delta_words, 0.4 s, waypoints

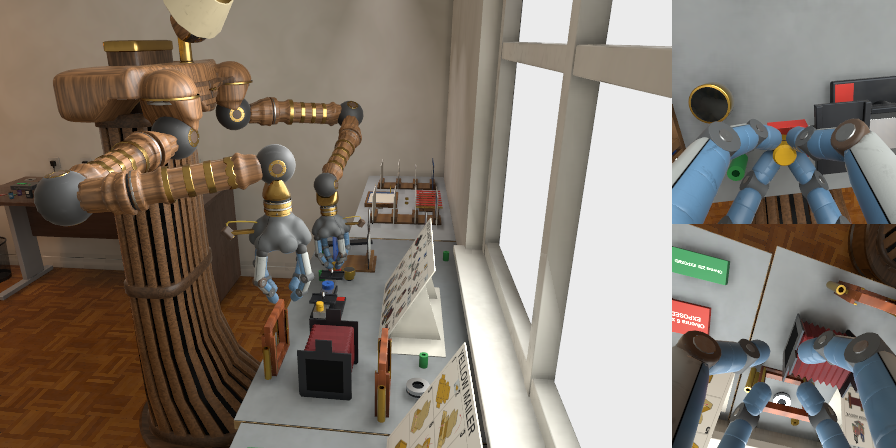R -127 515 999, 0 100 0, 58 0 81, 44, tips 0 -32 179, 32 0 179, 0 32 179, -32 0 179. L -20 736 1616, 8 99 -9, 53 -12 -84, 15, tips 0 17 178, 17 0 178, 0 -18 178, -18 0 178. Base. Camera 835, -1 34 94, 100 2 0

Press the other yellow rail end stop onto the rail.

R right 0 tipaway 0 close 1t500500500i501500500m500500500r499500500 L tipaway 0 close 12t500498499i497500498m500503498r503500498 B500500500
